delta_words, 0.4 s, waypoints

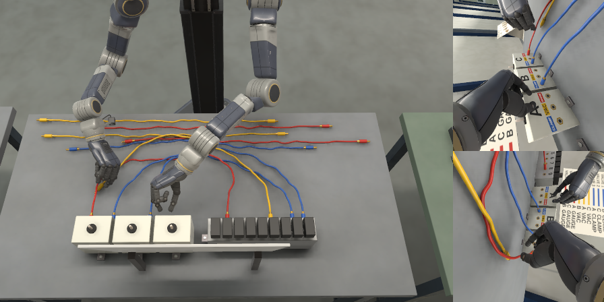R -397 1146 503, -34 68 -65, 87 -4 -50, 7, tips 15 31 125, 15 63 125, 6 43 74, -10 40 66, -21 39 59. L -179 1089 395, -2 68 -73, 100 4 0, 7, tips 15 -31 124, 15 -63 126, 6 -44 74, -9 -40 66, -21 -39 59. Base. Camera 1202, 0 88 47, 100 0 0

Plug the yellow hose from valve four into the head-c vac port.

R right 11 down 14 near 35 tipaway 0 open 1t500500500i500500500m500500499r500500500l500500500 L right 0 tipaway 0 open 1t500501500i499499500m501501499r500501499l500500500 B500500500
